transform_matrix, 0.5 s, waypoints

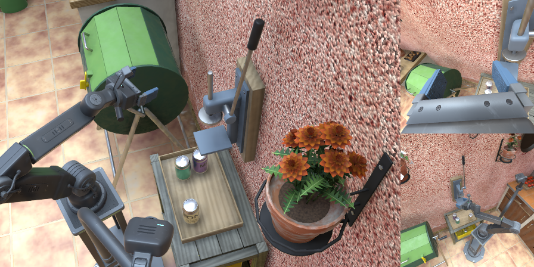R 298 64 631, 93 21 -30, 18 -98 -12, 94. Camera -13 -786 1593, 30 50 -81, 84 -54 -2
matrix: 0.315 0.183 0.931 0.298 -0.058 -0.976 0.212 0.064 0.947 -0.121 -0.297 0.631; gripper: 0.094

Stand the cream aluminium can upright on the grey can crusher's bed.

matrix: 0.538 -0.316 0.782 0.327 -0.210 -0.948 -0.239 0.047 0.816 -0.036 -0.576 0.550
